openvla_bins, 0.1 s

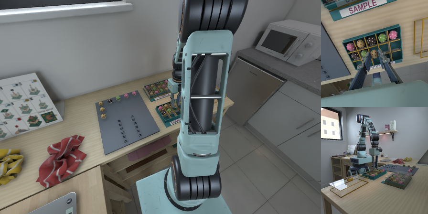R 95 -26 757, 1 66 75, 90 -34 28, 27. Base. Camera 626, 0 -66 -75

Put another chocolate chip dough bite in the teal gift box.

128 132 132 128 128 128 47 128 128 128
